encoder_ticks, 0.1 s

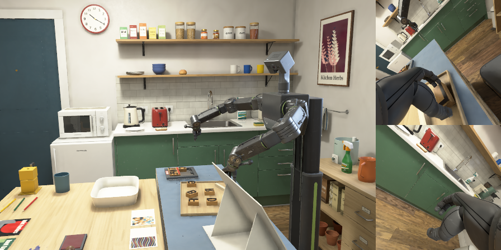R joints 79 66 -107 56 55 -75 110, 454 -682 93, -4 -13 -99, -25 -96 14, 38, tips 13 14 104, 20 64 105, 5 64 105, -9 34 55, -18 33 50. L joints 78 57 -114 108 104 -30 -51, 412 164 27, 0 0 -100, -12 99 0, 56, tips 13 -5 105, 20 -73 106, 5 -73 105, -8 -34 56, -18 -33 50. Torso joints 810. Base. Camera 877 1715 610, -15 -98 -16, -99 15 -1
2945,2801,835,2689,2670,1195,3301,38,13,14,104,20,64,105,5,64,105,-9,34,55,-18,33,50,2932,2702,751,3273,3228,1709,1471,56,13,-5,105,20,-73,106,5,-73,105,-8,-34,56,-18,-33,50,810,0,0,2048

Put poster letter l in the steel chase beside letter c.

2945,2801,835,2690,2670,1195,3301,38,13,13,105,20,64,105,5,64,105,-9,34,55,-18,33,50,2929,2703,752,3271,3230,1710,1467,50,13,-12,104,20,-70,106,5,-69,105,-8,-34,54,-18,-33,49,810,0,0,2048
